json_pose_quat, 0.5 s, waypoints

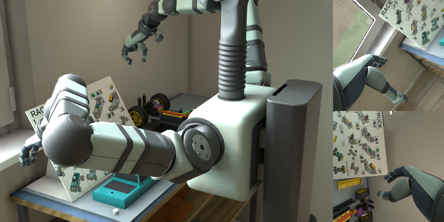R 535 -323 346, 8 -35 -93, 89 44 -9, 34, tips 12 16 104, 20 63 106, 5 63 105, -8 34 55. L 442 259 213, 0 1 -100, -98 17 1, 81, tips 13 16 99, 17 -95 101, 4 -96 102, -11 -96 99. Base. Camera -376 1082 772, 46 -82 -35, -87 -49 -1
{"right": {"position": [0.535, -0.323, 0.346], "rotation": [0.129, 0.511, 0.840, -0.129], "gripper": 0.034, "thumb": [0.012, 0.016, 0.104], "index": [0.020, 0.063, 0.106], "middle": [0.005, 0.063, 0.105], "ring": [-0.008, 0.034, 0.055]}, "left": {"position": [0.442, 0.259, 0.213], "rotation": [0.000, -0.643, 0.766, 0.004], "gripper": 0.081, "thumb": [0.013, 0.016, 0.099], "index": [0.017, -0.095, 0.101], "middle": [0.004, -0.096, 0.102], "ring": [-0.011, -0.096, 0.099]}, "base": [0.000, 0.000, 0.000]}

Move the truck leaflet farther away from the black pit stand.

{"right": {"position": [0.580, -0.263, 0.352], "rotation": [-0.060, 0.606, 0.788, 0.089], "index": [0.020, 0.062, 0.105]}, "left": {"position": [0.442, 0.258, 0.214], "index": [0.018, -0.096, 0.100], "middle": [0.003, -0.097, 0.101], "ring": [-0.010, -0.096, 0.099]}}
